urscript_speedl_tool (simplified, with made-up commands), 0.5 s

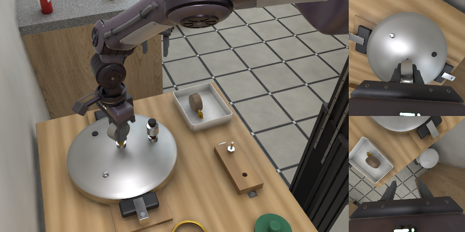R -61 607 913, 0 100 0, -97 0 26, 56. L -147 664 613, 0 100 0, -62 0 79, 26. Base. Camera 779, 0 70 71, 100 0 0

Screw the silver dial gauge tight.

right: speedl(in_tool([0.000, 0.000, 0.000, 0.00, 0.00, 0.00]), a=5)
right: rq_move(124)
left: speedl(in_tool([0.001, 0.000, 0.000, 0.00, 0.00, 0.00]), a=5)
left: rq_move(117)
set_base([0.000, 0.000, 0.000])
